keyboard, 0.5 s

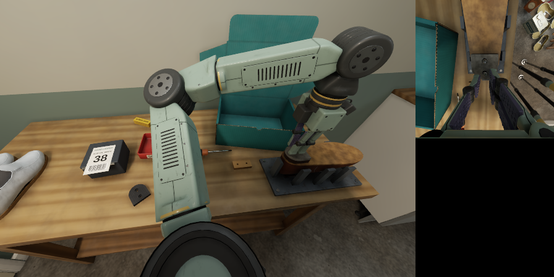R 259 331 292, 0 100 0, 10 0 -100, 18. Base. Head -4 46. Camera 499, 0 72 69, 100 0 0

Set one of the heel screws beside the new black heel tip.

> a1 f12
